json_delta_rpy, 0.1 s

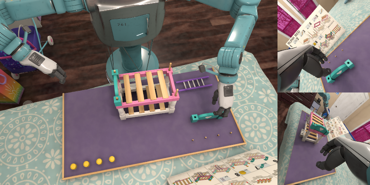R 482 -334 264, 0 0 -100, 58 81 0, 32, tips 15 23 124, 24 70 125, 7 70 126. L 684 275 154, 0 0 -100, -100 5 0, 28, tips 15 -25 124, 24 -68 125, 6 -68 125. Base. Camera 916 -65 876, -45 5 -89, 18 98 -3

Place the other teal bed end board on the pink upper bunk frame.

{"left": {"position": {"x": -0.2, "y": -0.7, "z": -15.4}}}
